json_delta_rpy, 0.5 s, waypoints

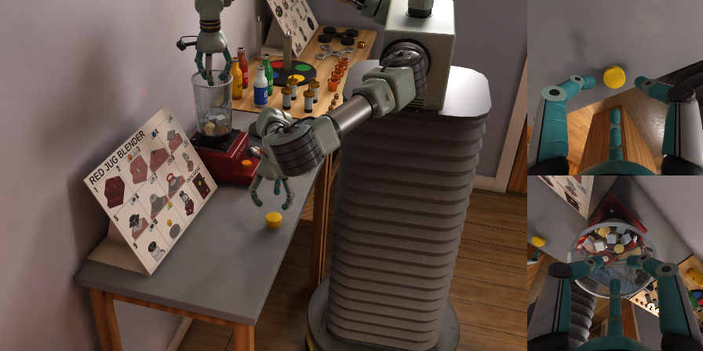R 594 17 315, 0 0 -100, 11 -99 0, 39, tips 0 -28 146, 24 14 146, -23 13 146. L 348 273 90, 0 0 -100, 0 -100 0, 64, tips 0 40 146, 35 -20 147, -34 -20 146. Base. Camera 57 1598 1084, 20 -81 -56, -97 -23 0

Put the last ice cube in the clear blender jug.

{"right": {"position": {"x": -17.7, "y": -17.1, "z": 36.1}, "rotation": {"roll": -0.1, "pitch": 0.2, "yaw": 1.5}, "grip": 0.32, "thumb": {"thumb_x": 0.0, "thumb_y": -3.0, "thumb_z": 0.0}, "index": {"index_x": 3.0, "index_y": 2.0, "index_z": 0.0}, "middle": {"middle_x": -3.3, "middle_y": 2.5, "middle_z": -0.1}}, "left": {"position": {"x": -0.1, "y": 0.0, "z": 0.0}, "thumb": {"thumb_x": 0.0, "thumb_y": -0.5, "thumb_z": -0.2}, "index": {"index_x": -0.6, "index_y": 0.1, "index_z": -0.8}, "middle": {"middle_x": -0.3, "middle_y": -0.1, "middle_z": 0.1}}, "base": {"forward": 0.1, "left": 0.0, "turn_left": 0.0}}
